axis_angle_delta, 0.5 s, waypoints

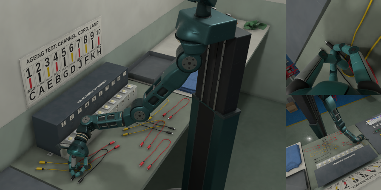R 571 -143 795, 37 31 -88, -66 -57 -48, 16, tips 0 30 105, 8 5 149, -9 5 150. Base. Camera 974 1042 2009, -46 -71 -53, -85 53 3

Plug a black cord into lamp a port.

position: 0.0 0.0 0.2; rotation: -0.05 0.49 -0.87 0.1; gripper: 0.0; thumb: 0.0 0.0 0.0; index: -0.5 -0.5 -0.3; middle: 0.6 -0.2 -0.3
